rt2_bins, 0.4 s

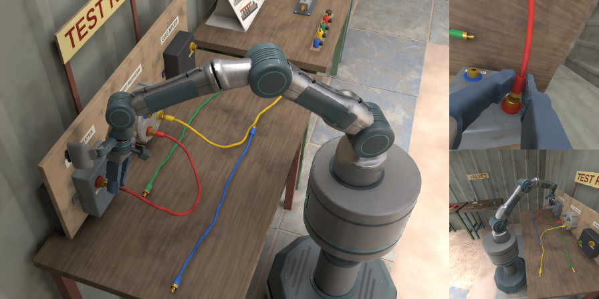R 652 411 169, 11 28 -95, -2 96 28, 16. Base. Camera 58 1132 1259, 24 -64 -73, -94 -34 0

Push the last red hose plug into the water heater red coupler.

0 134 128 128 128 128 128 254 128 128 128
